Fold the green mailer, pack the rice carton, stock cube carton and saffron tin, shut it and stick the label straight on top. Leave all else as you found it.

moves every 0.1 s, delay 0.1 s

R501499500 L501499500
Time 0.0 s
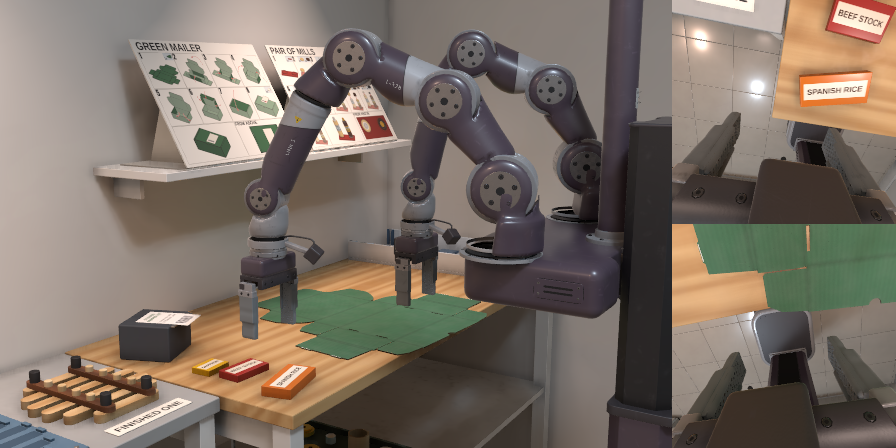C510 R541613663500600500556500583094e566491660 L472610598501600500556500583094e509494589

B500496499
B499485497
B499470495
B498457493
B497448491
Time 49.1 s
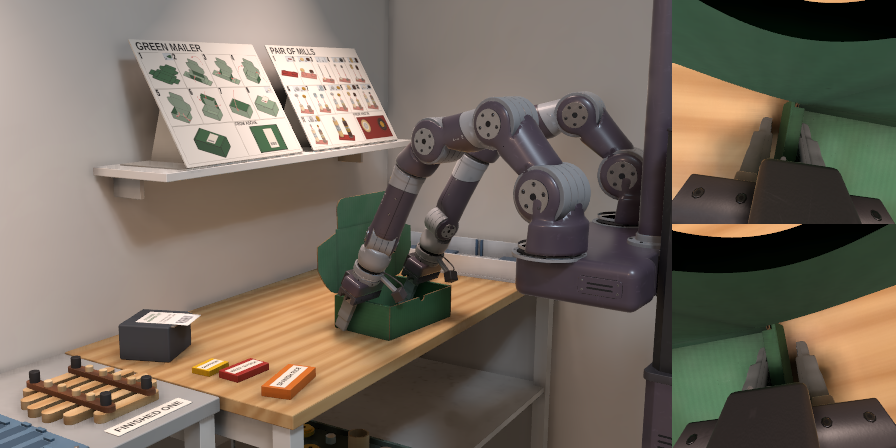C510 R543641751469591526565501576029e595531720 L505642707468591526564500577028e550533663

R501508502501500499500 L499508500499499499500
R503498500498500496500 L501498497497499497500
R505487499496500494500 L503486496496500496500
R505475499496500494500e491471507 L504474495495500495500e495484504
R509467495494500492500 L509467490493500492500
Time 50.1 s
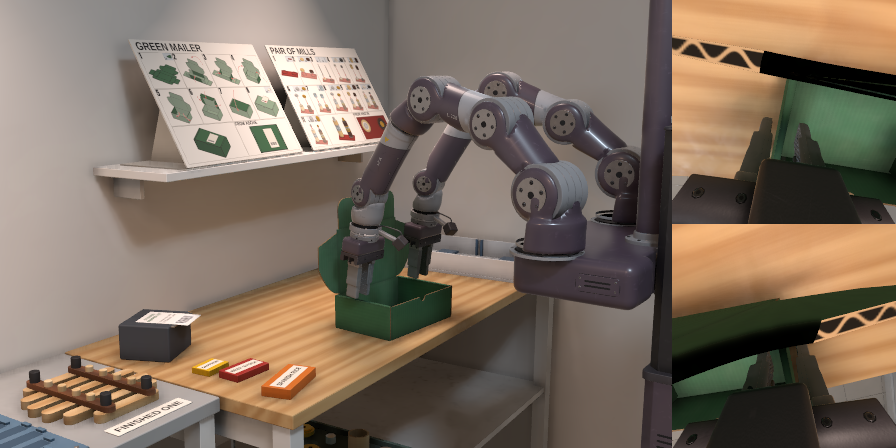C510 R549619747493600507564499577029e593509722 L512620701492600506564500577028e549511663

R549488495498497497500 L517489449497517498500
R551490495498498498500 L517490447498518498500
R551490496498499498500 L516491448498519498500
R551490496 L515491449497519499500
R550491496499500498500e529485497 L515491449497518499500e502478477
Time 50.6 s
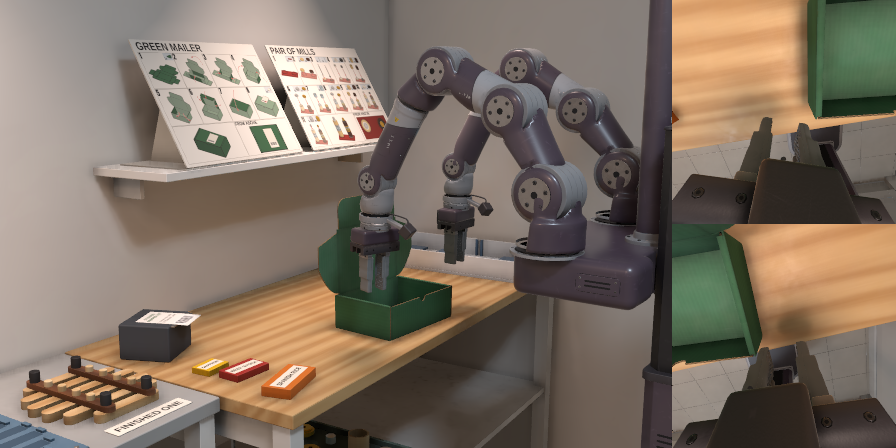C510 R574612745498600501560500580029e606497723 L521613676498600503584500554028e553498649

R549491496499501498500 L516492449497517499500
R534493497 L512495465498512499500
R514497498 L506497486
L501500497
hold
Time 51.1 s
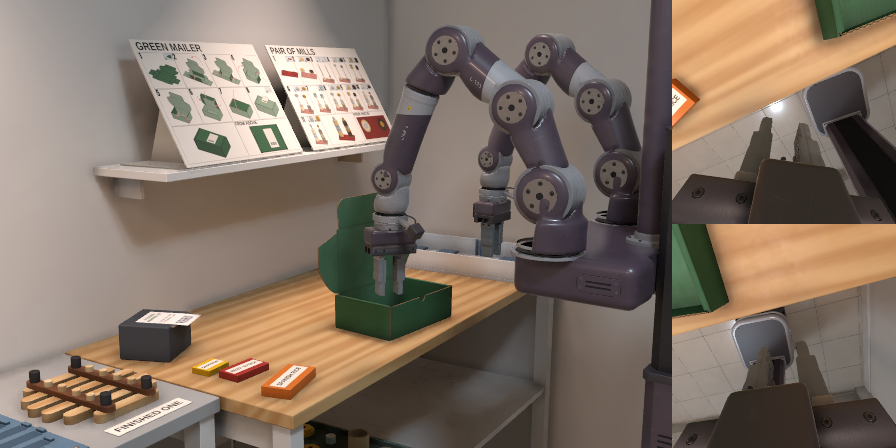C510 R593608743499600500561500579029e618491721 L527609656500600501595500533028e555490639

R501500500
R502499499
L502498498
R504499498 L502498497
hold
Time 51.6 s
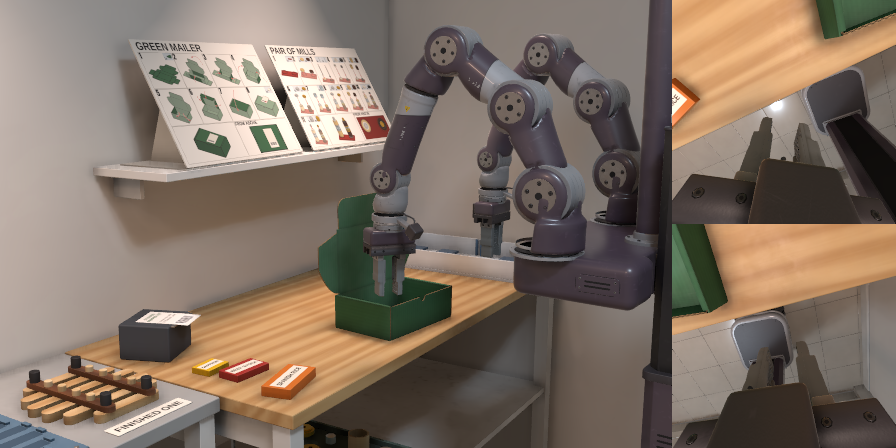C510 R593608744500600500561500579029e618490721 L527609656500600500595500533028e555490639

hold
R501499500 L501500499
B502503496
B506508489
B508510486
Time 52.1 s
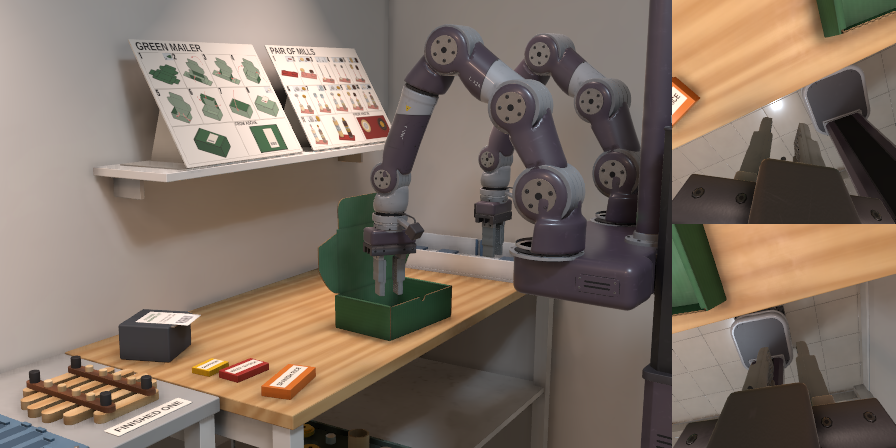C510 R594608744500600500561500579029e618490721 L527609656500600500595500532028e554490639

B505507491
hold
hold
hold
hold
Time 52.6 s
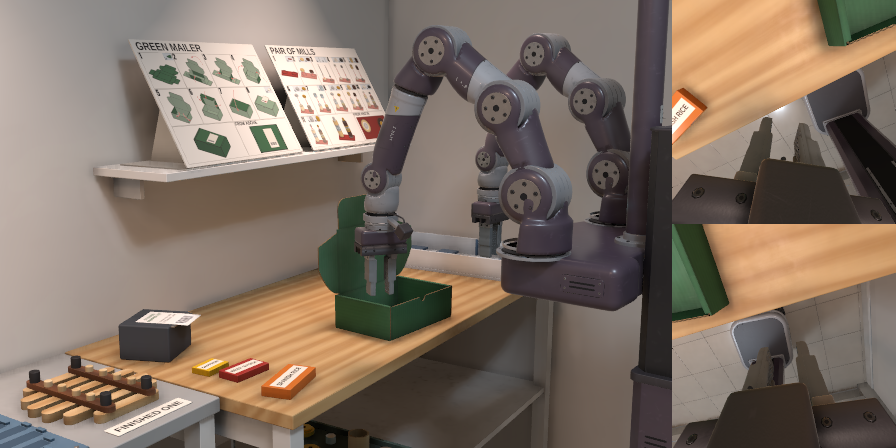C510 R592608743500600500563500577029e617490721 L523610658500600500595500530028e551490640

hold
hold
hold
hold
hold
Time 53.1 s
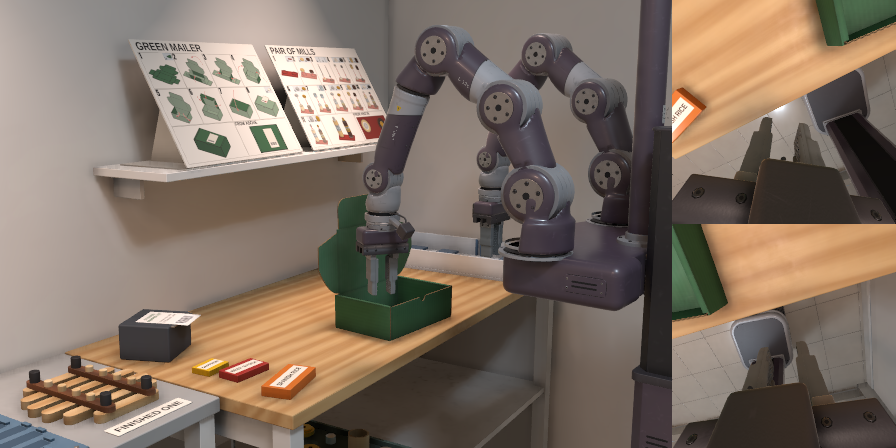C510 R593608744500600500563500577029e617490721 L523610658500600500595500530028e551490640

Re503504496 L486505487500506500510e493509492
L471512475500512500519
L465514470500514500500
L465513469499514501509
L466514469499514501500
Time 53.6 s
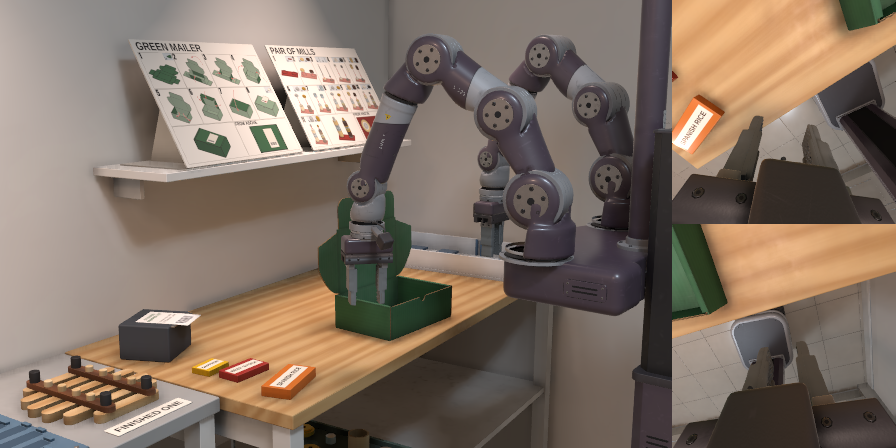C510 R593608744500600500563500577029e618491720 L514614650501600501599499516047e544495635

L467513470499514501510
L467513470499514501500
L466513470500514501509
L466513470500514501500
L466514470499514502510
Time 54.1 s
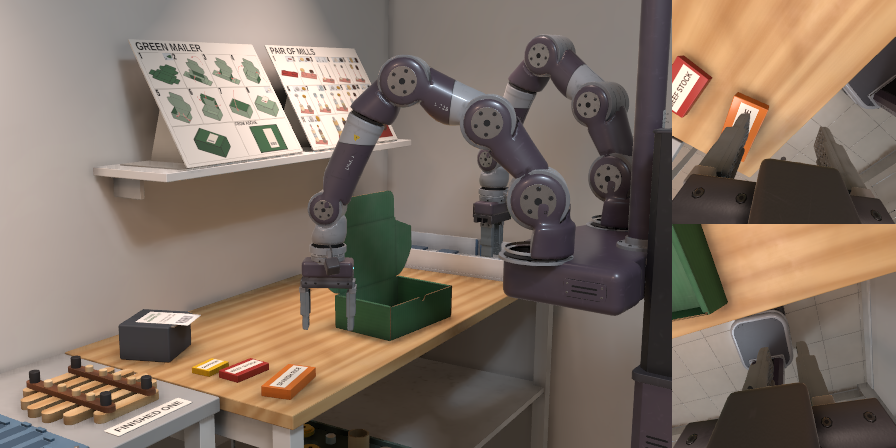C510 R593608744500600500563500577029e618491720 L495622634501600501599499489075e531505626

L466514470499514502500
L469512472499513501500
L481507482499508501500
hold
hold
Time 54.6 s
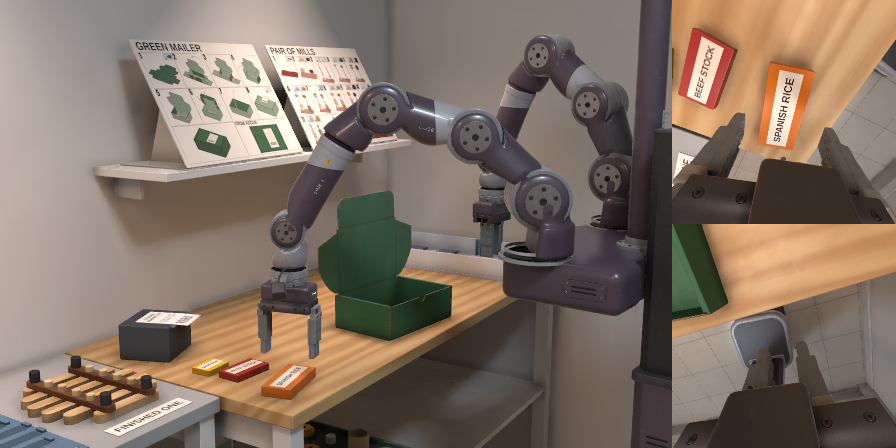C510 R593608743500600500563500577029e618491720 L479629620501600500594499467085e521516618

hold
hold
hold
L500499500
L500499501
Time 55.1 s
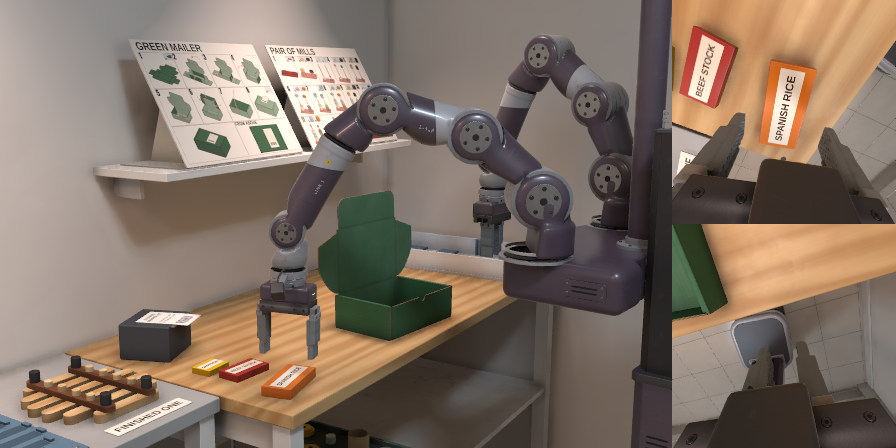C510 R593608744500600500563500577029e618491720 L479629620500600500594500467085e521515618

hold
hold
hold
L502519501
L503537503500501500500
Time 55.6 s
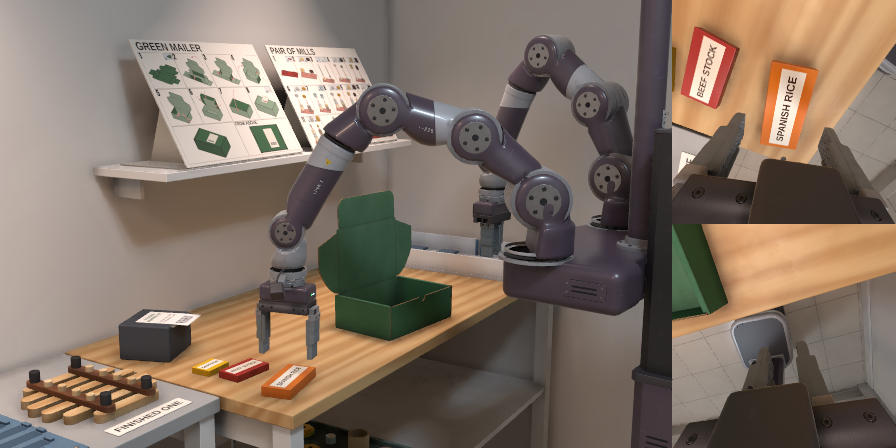C510 R593608744500600500563500577029e618491720 L478629620499600500594500467085e521516618

L503536503
L502524501
L502511500
hold
hold
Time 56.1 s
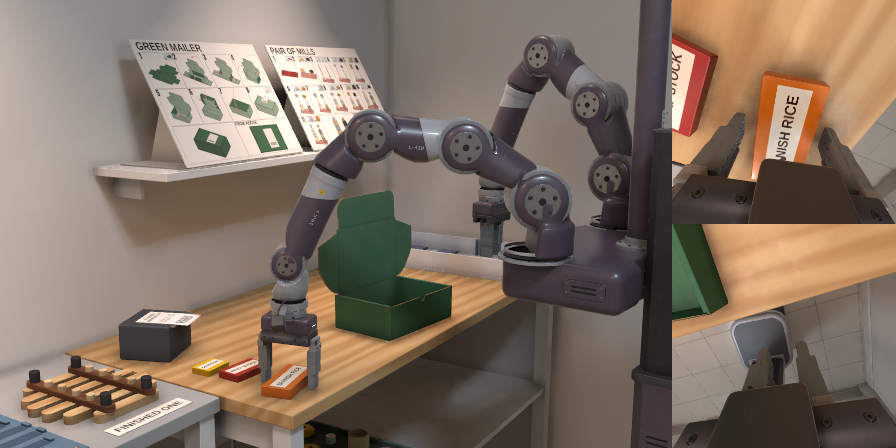C510 R593608744500600500563500577029e618491720 L479643621500600500594500466085e517527619

L501499500500500500470
hold
hold
hold
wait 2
L502483501
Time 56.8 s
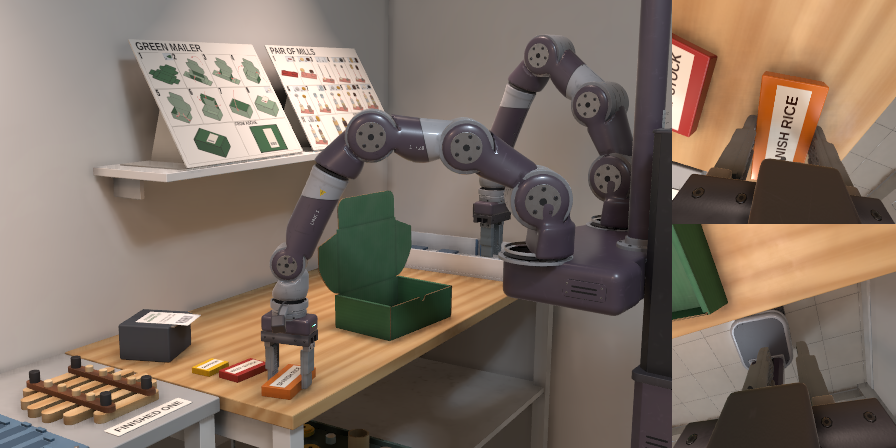C510 R593608744500600500563500577029e618491720 L479643621500600500594500466057e517527619

L505468505
L513469521
L521477536
L525482544500501500500
L525485545501502500500
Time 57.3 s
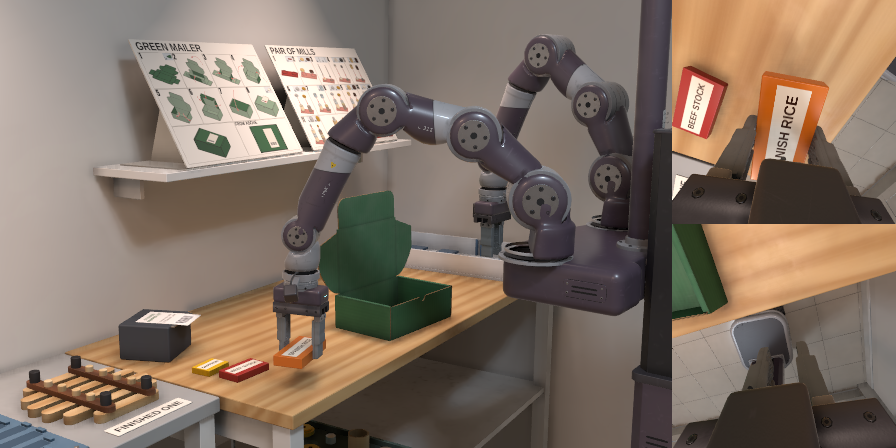C510 R593608743500600500563500577029e618491720 L485631632500600499594500466057e522516624

L525486545501503500500
L526486545501503499500
L527486545500504499500
L527486545500505500500
L526486545501506500500
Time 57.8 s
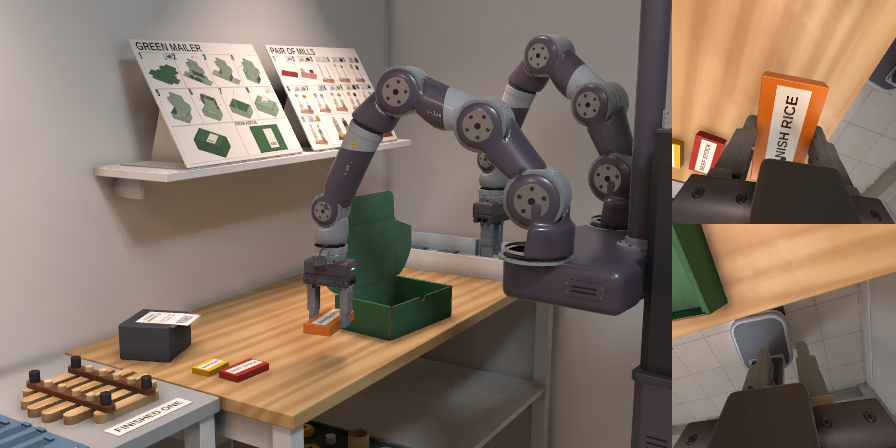C510 R593608744500600500563500577029e618491720 L499624656499600499592500460057e532508640

L526486545501508499500
L526488545501509499500
L527490545501508499500
L527492546501507500500
L527495546501507500500
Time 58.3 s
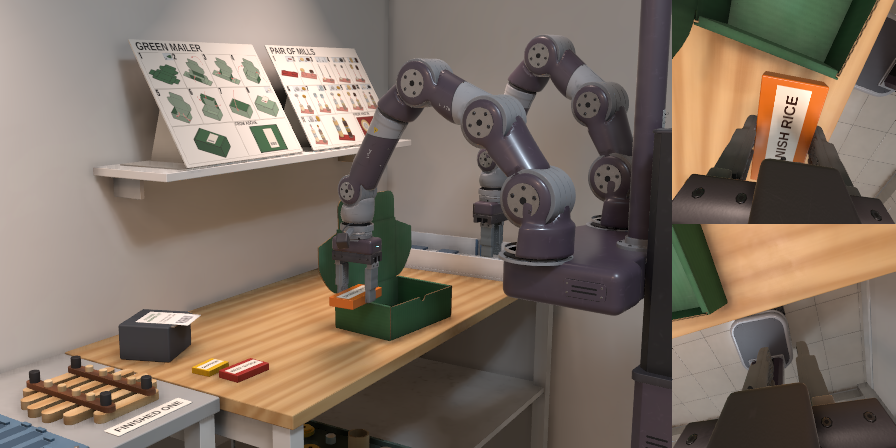C510 R593608744500600500563500577029e618491720 L512618681500600499585500448057e543505653

L526497546501506499500
L525498547501505499500
L526500547501505500500
L526501546501504500500
L525502546501503500500
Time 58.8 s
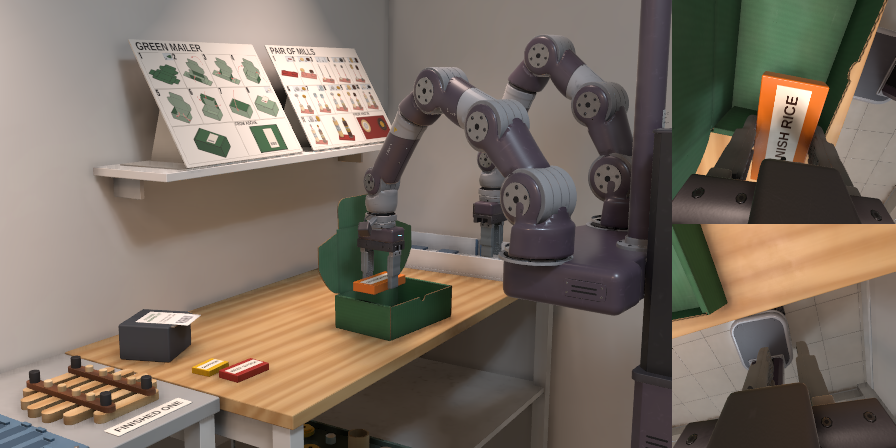C510 R593608744500600500563500577029e618491720 L526618707500600500579500439057e552509666

L523502544501503500500
L515502527
L506500509
hold
hold
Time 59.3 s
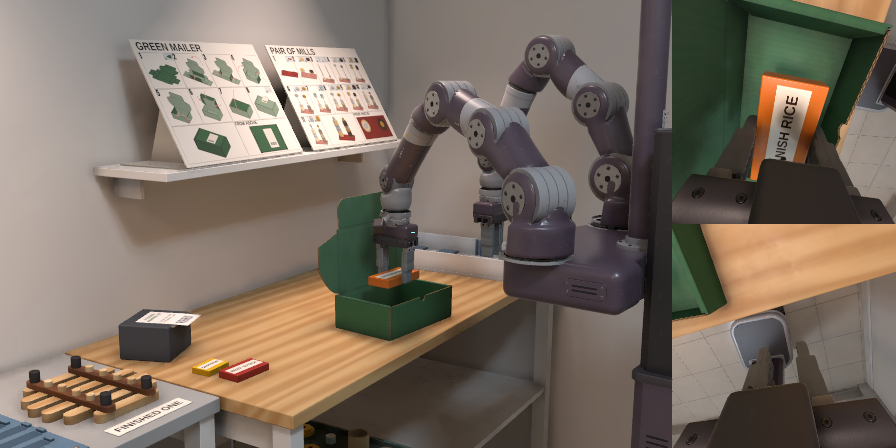C510 R593608744500600500563500577029e618491720 L533619722499600500578500437057e558515675

hold
hold
L500499499
hold
L500499498
hold
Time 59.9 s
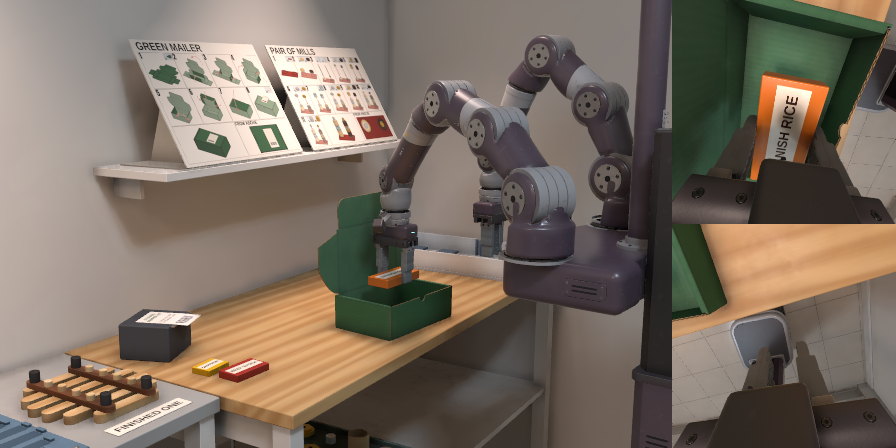C510 R593608744500600500563500577029e618491720 L533619722500600500577500437057e558515675

hold
hold
L500520501500501500500
L500541502
L500548501
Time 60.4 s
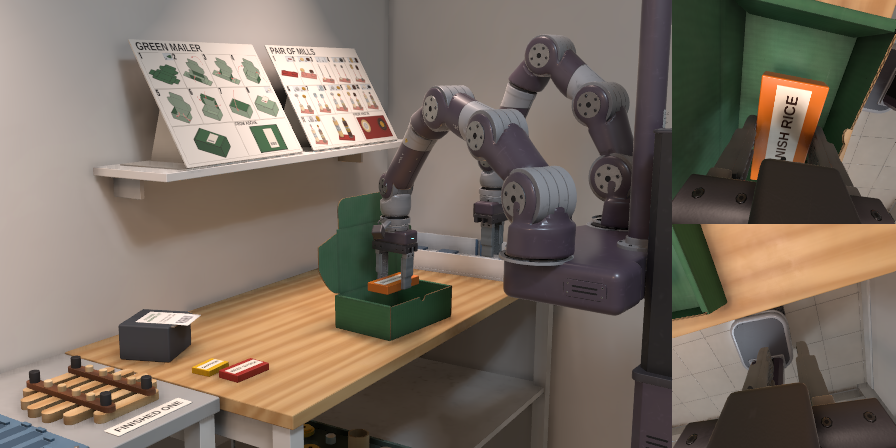C510 R593608744500600500563500577029e618491720 L533625722500600500577500436057e557518676

L500543500
L500531499
L501519498500500500521
L501508498
hold
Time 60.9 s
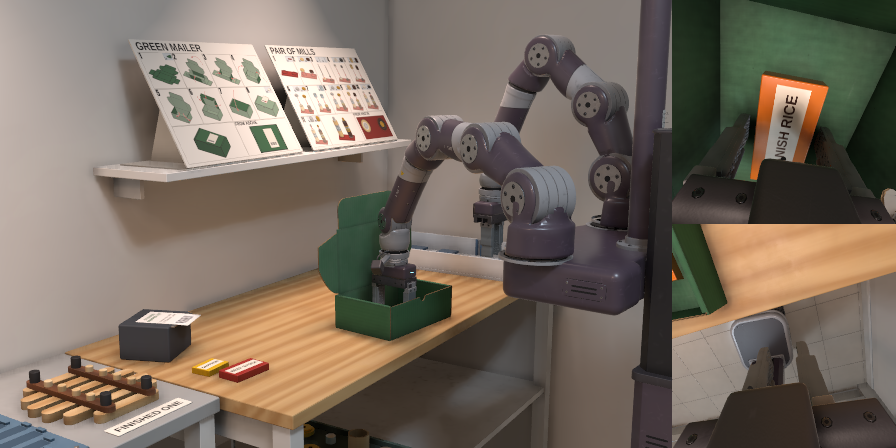C510 R593608744500600500563500577029e618491720 L533643722500600499577499436078e555533681

hold
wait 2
L500477499
L500455499
L501448498
L499450496500499500494
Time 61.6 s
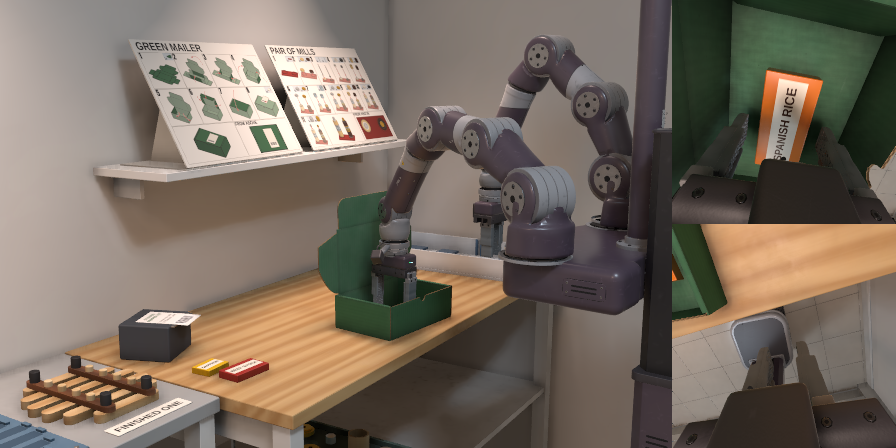C510 R593608744500600500563500577029e618491720 L533634722500600500577500436078e556526679

L490462486502495499500
L481477474503490499493
L473489465504486500500
L470496460505483500493
L470498459506483500500
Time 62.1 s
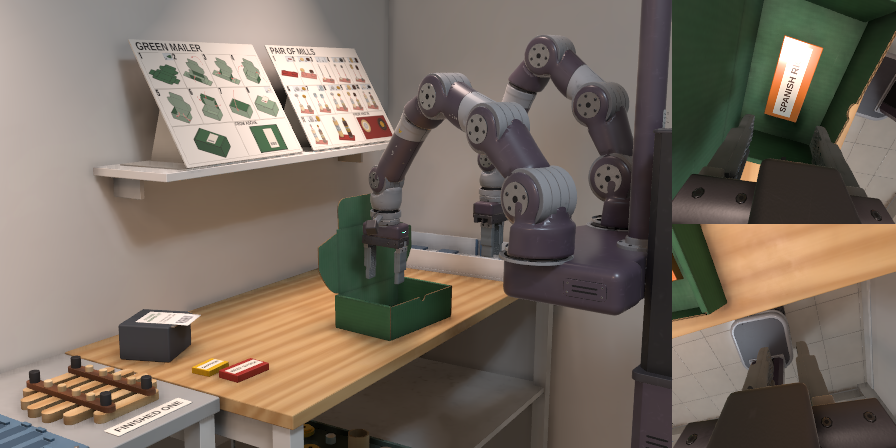C510 R593608744500600500563500577029e618491720 L526617713500600505585503447065e554510669

L470499460506483500492
Re499500499 L470501460505483500500e480492477
L470502460505483500493
L470502460505483501500
L471503460505483501493
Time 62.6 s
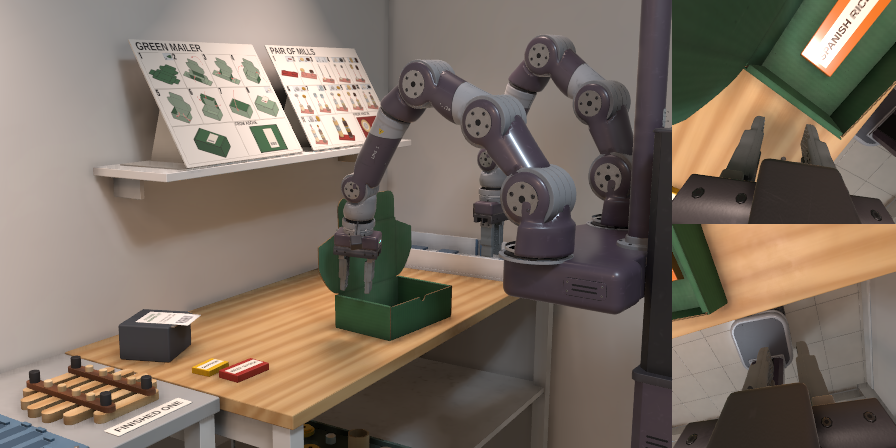C510 R593608744500600500563500577029e618491720 L509617691497599516597507478043e543505654

L471503461505483500500
L470504461505484500493
L469506462505484501500
L468508463505483501493
L467509463505483501500
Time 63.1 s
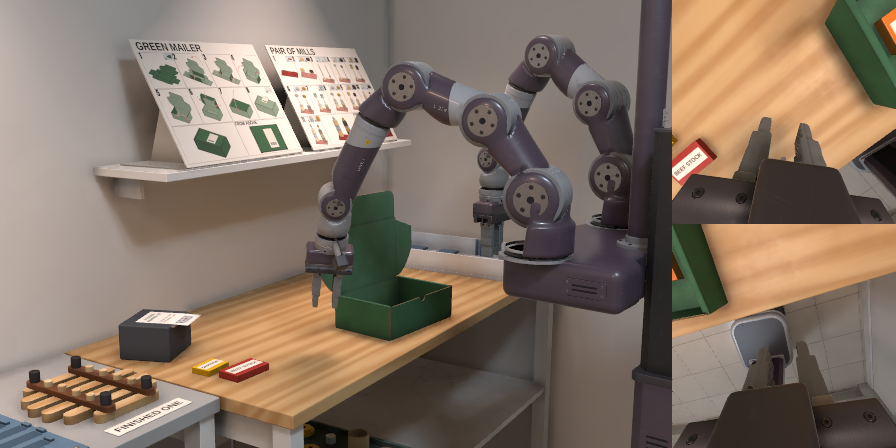C510 R593608744500600500563500577029e618491720 L493620670490597524599507511029e534507639

L466509464506483500492
L465510466506483500500
L464510468505483501494
L463511468505483501500
L463511469505483501493
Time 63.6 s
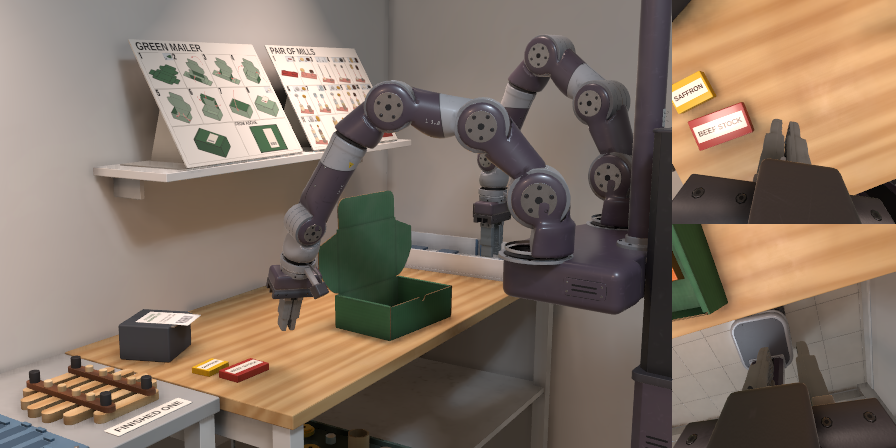C510 R593608744500600500563500577029e618491720 L473626650481594530590504543007e525516626

L463510470506483501500
L466509473505484501500
L479505484503490501500
hold
hold
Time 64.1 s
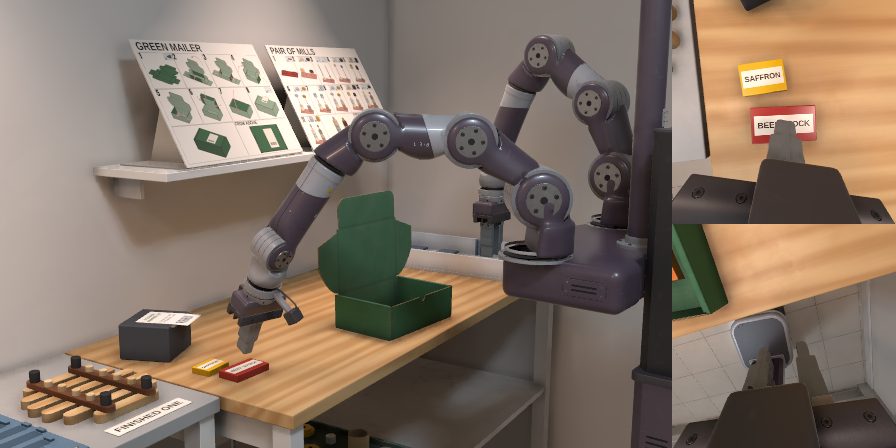C510 R593608743500600500563500577029e618491720 L456632636472591532575500566000e518527616

hold
L501499500500500500500
hold
L502505501
L503515504
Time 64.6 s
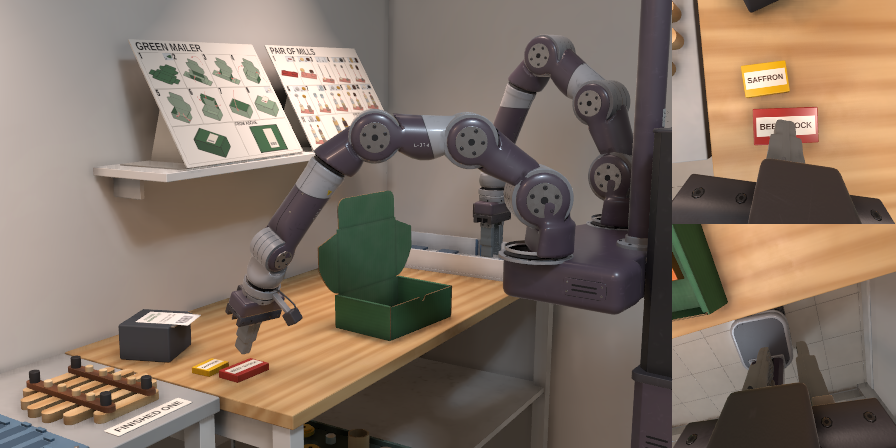C510 R593608744500600500563500577029e618491720 L455632636472591532575500566000e518527616

L503519504
L502516502
L501509500
L501503499
hold
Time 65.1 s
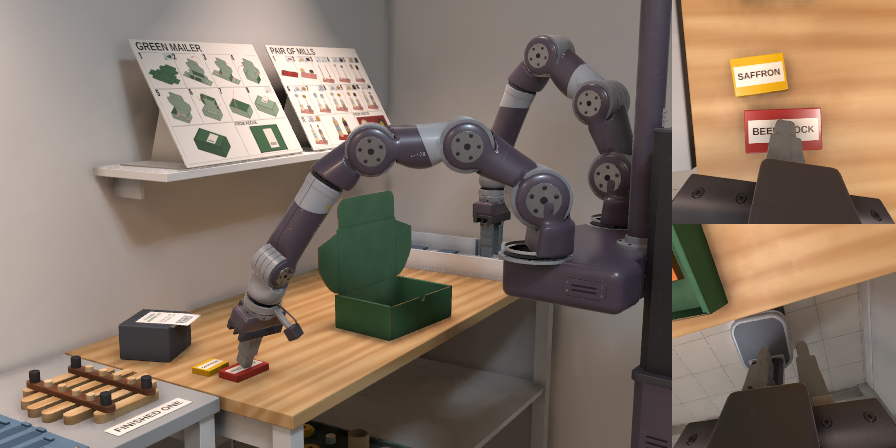C510 R593608744500600500563500577029e618491720 L456639637472591532575500566000e516533617

hold
hold
Re500500499 L507502496e498497498
L513503492
L517503489
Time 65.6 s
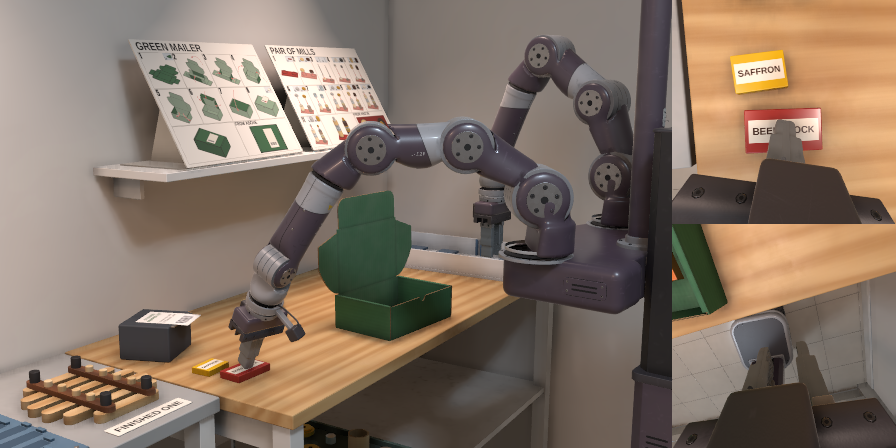C510 R593608744500600500563500577029e618491720 L457639636471590532575500566000e516532617

L520503488
L521503488
L519500488
L513484492
L506468497
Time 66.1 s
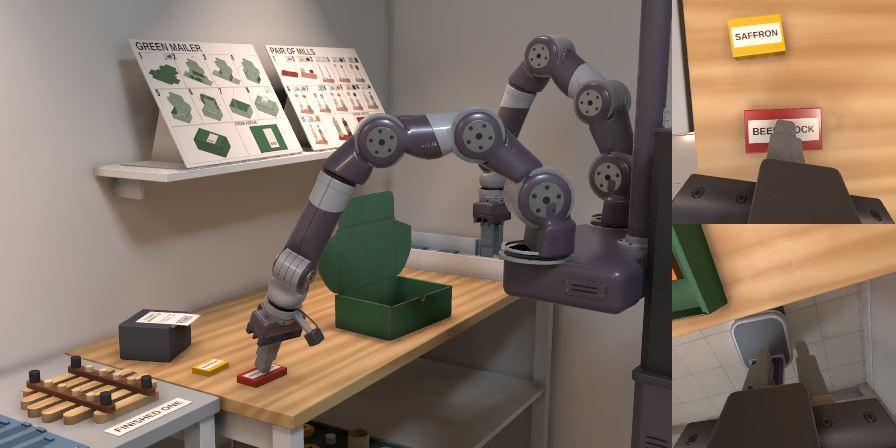C510 R593608744500600500563500577029e618491720 L466639630472590532575500566000e520529613

L503474500
hold
L501497500
hold
L501499500499502500510
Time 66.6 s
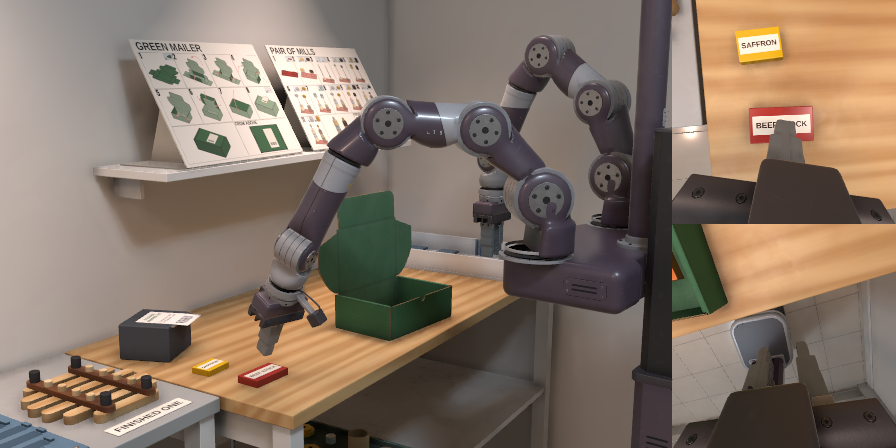C510 R593608744500600500563500577029e618491720 L466630630472591532575500566000e522521613

L501499500497508500509
L501498500495514500506
L501498500494516500500
L501498500494517500508
L500498500494517500500
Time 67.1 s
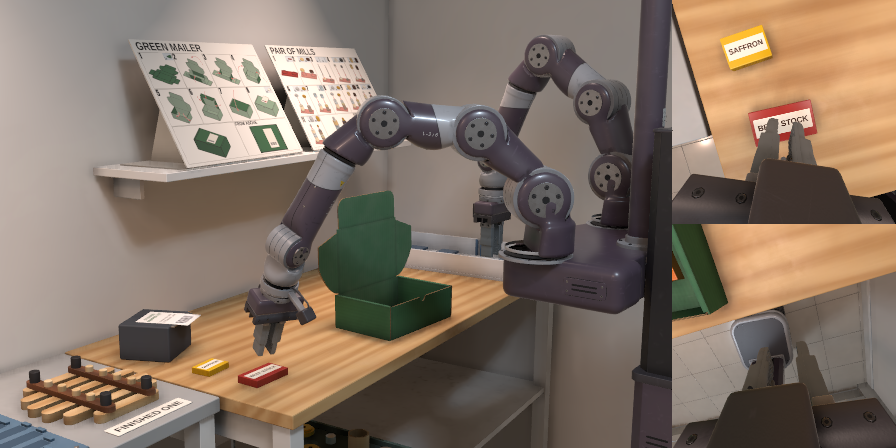C510 R593608744500600500563500577029e618491720 L466630630479593530587504549023e521521613

L501498501494517500508
L501498501494517500500
L501497500494517500508
L501498500493517499500
L500498500493517500507
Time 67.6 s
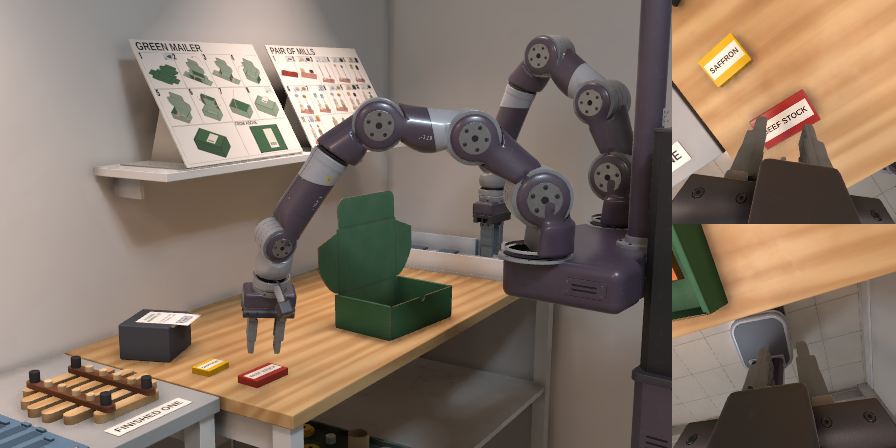C510 R593608744500600500563500577029e618491719 L466630630489596525598507517039e519522615

L501498501494517500500
L501498501494517500508
L501498500494517500500
L501498500494517500507
L501498500494517500500
